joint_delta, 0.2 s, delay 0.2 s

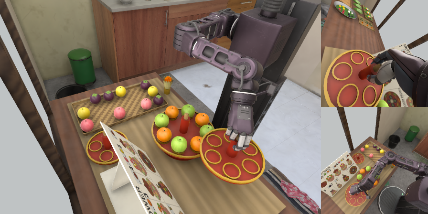R joints 94 -4 -88 84 65 -67 52, 483 219 214, 1 0 -100, 75 66 1, 25, tips 12 20 104, 20 58 105, 6 58 105, -8 34 48, -18 34 44. Torso joints 646. Base. Camera 903 325 659, -51 -53 -67, -75 66 6

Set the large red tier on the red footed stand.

R610650463659578481599485t501515496i499492498m500493498r500500500l500501499 T502
